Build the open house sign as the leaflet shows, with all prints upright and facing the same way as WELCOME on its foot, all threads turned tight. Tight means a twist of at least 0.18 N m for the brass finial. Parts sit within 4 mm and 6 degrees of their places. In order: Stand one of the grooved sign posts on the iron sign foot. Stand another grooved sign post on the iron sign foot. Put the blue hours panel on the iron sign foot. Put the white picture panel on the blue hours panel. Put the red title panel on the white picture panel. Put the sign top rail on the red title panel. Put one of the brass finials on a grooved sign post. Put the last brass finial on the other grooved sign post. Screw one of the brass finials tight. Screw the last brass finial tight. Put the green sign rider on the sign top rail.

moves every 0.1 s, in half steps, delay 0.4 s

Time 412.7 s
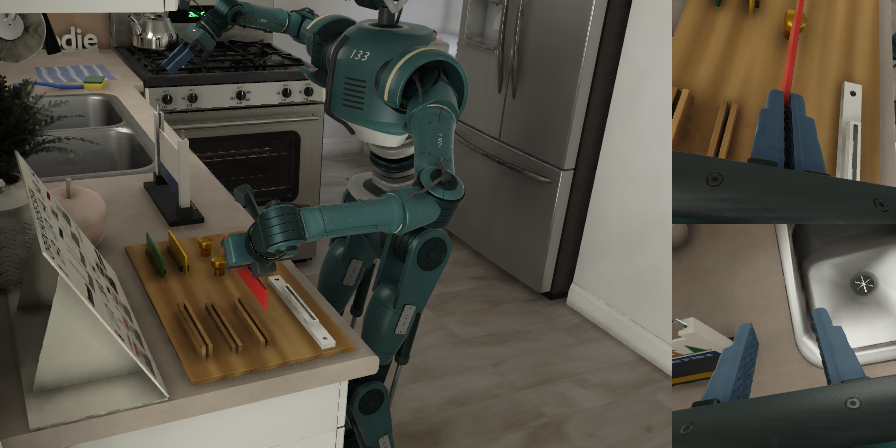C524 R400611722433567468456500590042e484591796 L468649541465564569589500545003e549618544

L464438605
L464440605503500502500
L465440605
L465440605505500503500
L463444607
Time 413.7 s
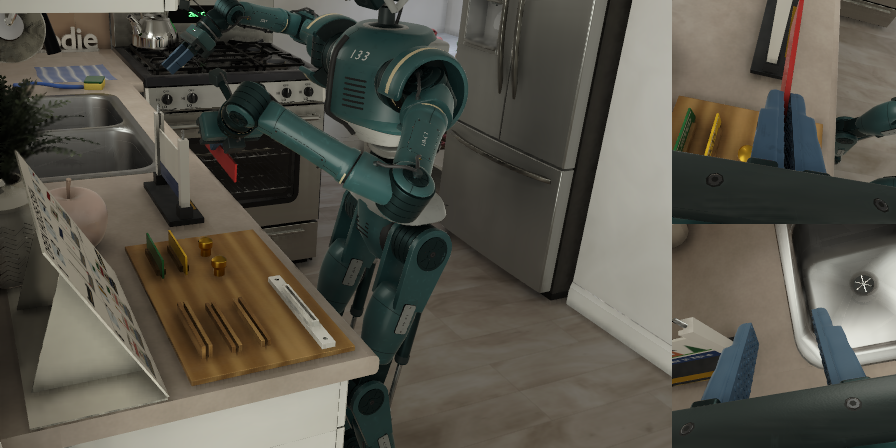C524 R400611722433567468456500590042e484591796 L448616598463558573589500545003e534617546

L442498610
L441500612503498502500
L444500611503498502500
L446500608503500502500
L450500594503500502500
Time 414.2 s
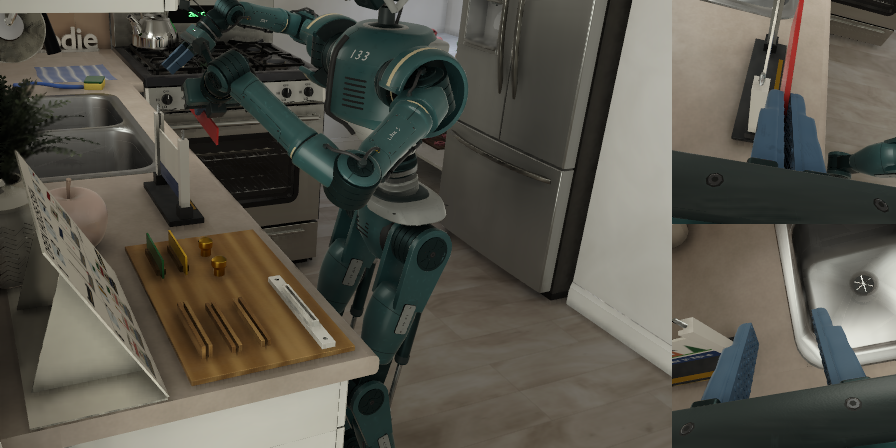C524 R400611722433567468456500590042e484591796 L435609628463555575590500545003e512616555

L458500578
L470500555502498501500
L481500533
L490500512
hold
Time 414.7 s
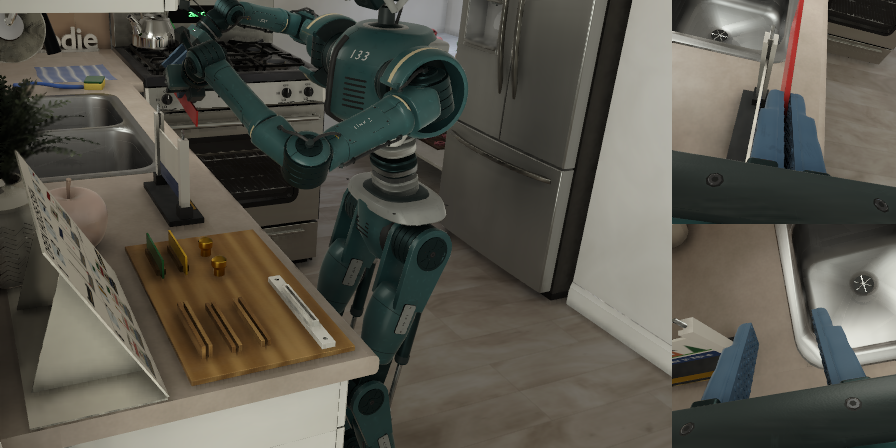C524 R400611722433567468456500590042e484591796 L420609657462552576590500544003e492614573

hold
hold
L486512489
L474524481502502501500
L481534486
